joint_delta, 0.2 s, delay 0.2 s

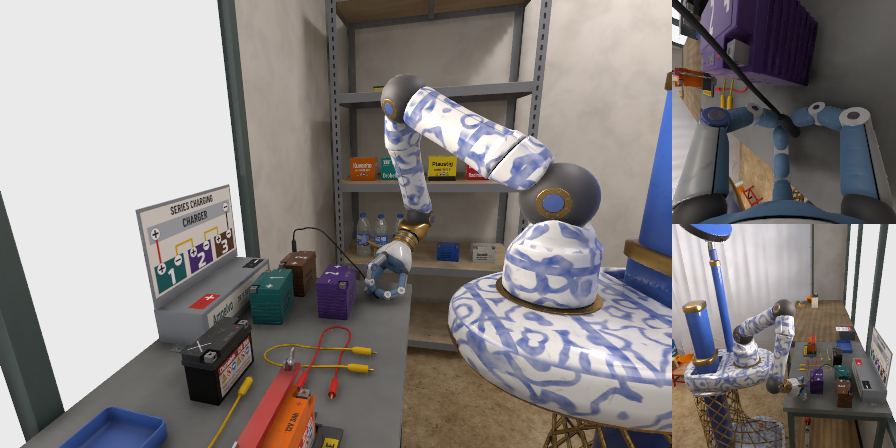R joints 35 53 -32 124 78 79 3, 354 -179 20, 55 58 -60, -42 -43 -80, 11, tips 0 -14 131, 14 9 132, -10 2 128. Torso joints 518. Base. Camera 392 566 393, 5 -97 -26, -100 -4 -4

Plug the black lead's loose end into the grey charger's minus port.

R500500500500500500500508t500496500i503501499m496503500
